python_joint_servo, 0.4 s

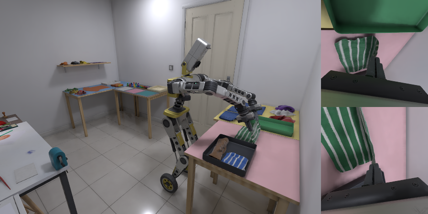R joints 99 2 -126 70 -100 49 -13, 594 -7 871, 48 0 -88, 88 1 48, 2. L joints 66 50 -77 78 92 -47 103, 593 235 868, 43 -44 -79, 88 0 48, 2. Torso joints 401. Base. Camera 746 -1213 1429, -60 72 -34, 77 64 -2
right.servo_j([1.724, 0.033, -2.202, 1.217, -1.737, 0.864, -0.219])
right.gripper.move(0.002)
left.servo_j([1.161, 0.873, -1.338, 1.359, 1.603, -0.813, 1.805])
left.gripper.move(0.002)
torso.move(0.401)
base.move(0.000, 0.000, 0.000)

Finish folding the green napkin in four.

right.servo_j([1.673, 0.071, -2.188, 1.335, -1.920, 0.885, -0.046])
right.gripper.move(0.005)
left.servo_j([1.092, 0.939, -1.361, 1.467, 1.544, -0.717, 1.851])
left.gripper.move(0.005)
torso.move(0.400)
base.move(0.000, 0.000, -0.001)
